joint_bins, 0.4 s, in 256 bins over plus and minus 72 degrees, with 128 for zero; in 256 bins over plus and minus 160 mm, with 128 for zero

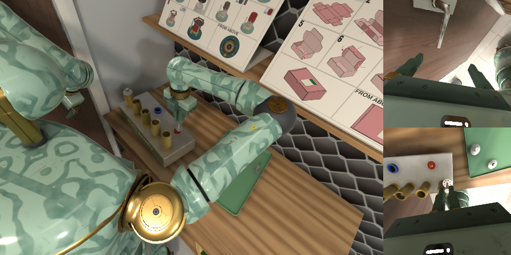R joints 121 38 -103 114 138 -102 127, 434 -145 230, -1 -1 -100, -38 -93 2, 10. L joints 159 20 -131 138 156 -108 103, 310 251 283, 2 67 -74, -25 -71 -65, 110. Torso joints 290. Base. Camera -32 -308 772, 63 15 -76, 32 -94 8

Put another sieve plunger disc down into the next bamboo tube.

128 101 130 110 131 133 135 0 128 128 128 128 128 128 128 255 128 128 128 128
